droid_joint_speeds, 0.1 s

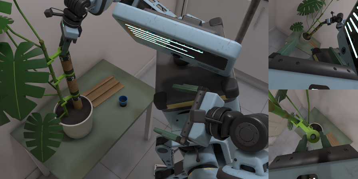R joints 137 33 -87 94 -86 85 41, 564 -120 562, 40 17 -90, 38 -93 0, 43. L joints 90 100 29 135 -35 83 64, 157 256 724, 71 -52 -47, -34 -84 41, 110. Torso joints 432. Base. Camera 224 615 1226, 4 -64 -77, -100 -8 2

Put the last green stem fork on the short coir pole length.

[0.00, 0.00, 0.00, 0.00, 0.00, 0.00, 0.00, 0.65, -0.01, 0.01, 0.00, 0.00, 0.00, -0.01, -0.01, 0.00, 0.000, 0.000, 0.000, 0.00]
